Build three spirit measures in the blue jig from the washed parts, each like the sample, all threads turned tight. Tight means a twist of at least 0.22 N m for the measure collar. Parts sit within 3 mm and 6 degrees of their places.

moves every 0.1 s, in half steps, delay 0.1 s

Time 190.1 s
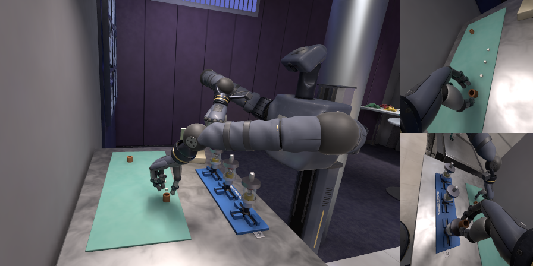C516 R524569463500600500469500405014t515532624i524562625m506560625r490542556l478541551e515516565 L483597412500600501584501446030t515476624i524431625m506431625r490460566l478461560e574531368

R500518500t500499500i500501500m500501500r500499500 L500528500t500494500i500505500m500505500
R501510502t500498500i500503500m500502500r500499500 L501516502t500495500i500506500m500505500
Rt500497500i500504500m500504500 Lt500496500i500505500m500505500
R500500500t500496500i500504500m500504500 Lt500500499i500506500m500505500
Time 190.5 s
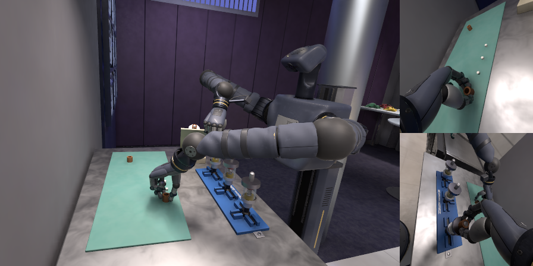C516 R524573463500600500470500405018t515530624i524564625m506562625r490542556l478541551e514517565 L483602412500600501584501446017t515469625i524437626m506437626r490460566l478461560e574534368

R500496500m500506500r500500503l500500502 Lt500496499i500502499m500502499
R500482500t500496500i499504500m500506500r500499503l500499503 Lt501489497i499504498m500503498r500500497l501500498
R497466499r500499507l501497504 Lt502482495i499505498m500505497
R489464502l501498505 Li499507498r500500497l501499497
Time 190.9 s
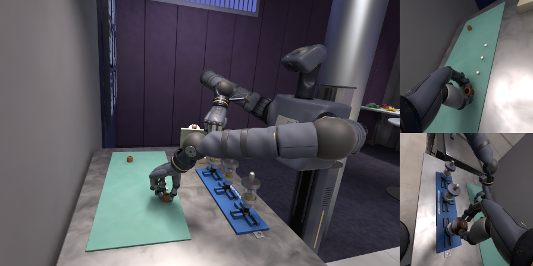C516 R524570463500600500469500405028t515525624i524569625m506569625r490541559l478541554e515516565 L483602412500600501584500446015t515469624i524438625m506438625r490460565l479461559e574534368

R475472506500502500500r500499504l500500503 L500496500i499508497m500507497r500500497l501499497
R449490513500504500500r500500502l500501503 L502486499i498509497m500508497r500500497
R425508516500506500500r500500502l500500502 L508472498r500500497l500500498
R409520521500508500500e498524520 L525462494r500500497l500500498e526472489
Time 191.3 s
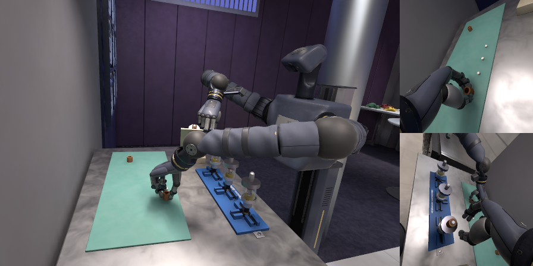C516 R513566465500600500467500406031t515524624i523570625m506570625r490540565l478540558e515518569 L484599412500600501584501446014t515467624i524439625m506439625r490460561l479460555e575533367

R401526523500508500500e499524517 L543452490
R400526524500508500500r500500501l501500501 L562446486r500499497l500499498
R400530521500510500500 L574442483
R400530521499510503500 L577444481
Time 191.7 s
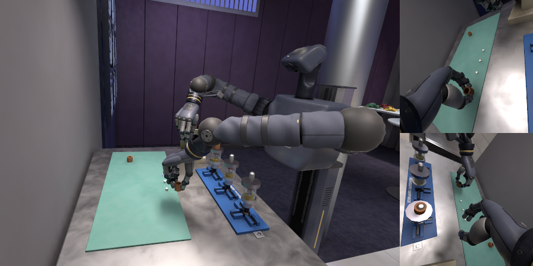C516 R493571470501600500462500408031t515524624i523570625m506570625r490540566l479539559e515523571 L495589410499600501584501446014t515467624i524439625m506439625r490459558l478459553e583527363

R400532521499508503500 L580446481r500499499l500499498
R399532522500508500500e489522490 L580446481e580484477
R400534521500508500500e488520484 L582446480
R400534521501508502500e486526481 L585448481r499499499
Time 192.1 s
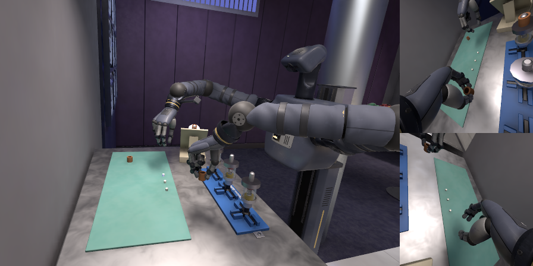C516 R468580475501600500455500411031t515524624i523570625m506570625r490540566l479539560e511531569 L515575405499600501584501446014t515467624i524439625m506439625r490458557l478458551e606523355

R403536522501510502500e484526474 L585452481
R403536522499510503500e484524470 L585456481
R405538521499508503500 L585460481
R414536517500506500500 L576470482
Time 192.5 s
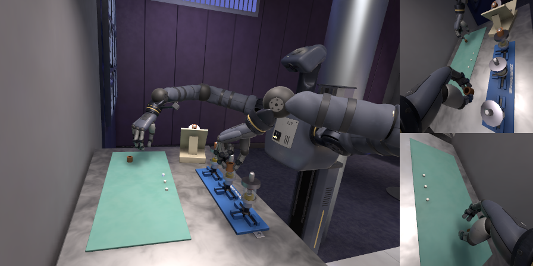C516 R446588480500600500449500414031t515524624i523570625m506570625r490540566l479539560e508537563 L533565401499600501584501446014t515467624i524439625m506439625r490458556l478458551e624527352

R427532514500506500500 L563482485
R450526510 L542498488
R473520505499504503500 L523508495
R488510503 L509508499
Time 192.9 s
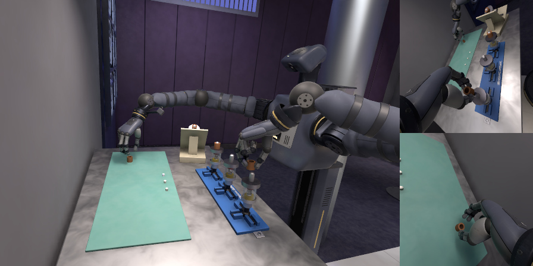C516 R434594483501600500446500416031t515524624i523570625m506570625r490540566l479539560e505542556 L543564398499600501584501446014t515467624i524438625m506439625r490458556l478458551e633533351

hold
hold
hold
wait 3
L502506499
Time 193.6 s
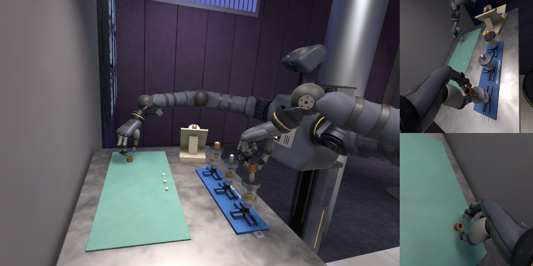C516 R434594483500600500446500416031t515524624i523570625m506570625r490540566l479539560e505543556 L544564398500600501584500446014t515467624i524438625m506439625r490458556l478458551e633533351

L504512500
L503514501
L500512500
hold
